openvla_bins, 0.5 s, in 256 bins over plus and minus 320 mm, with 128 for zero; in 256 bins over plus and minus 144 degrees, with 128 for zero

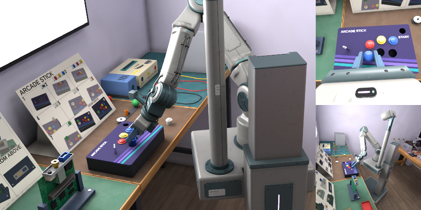R -94 114 1594, -51 65 56, 36 -43 83, 32. Base. Camera 867, -9 -90 -43

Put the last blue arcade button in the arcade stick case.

128 132 130 128 128 128 60 128 128 128
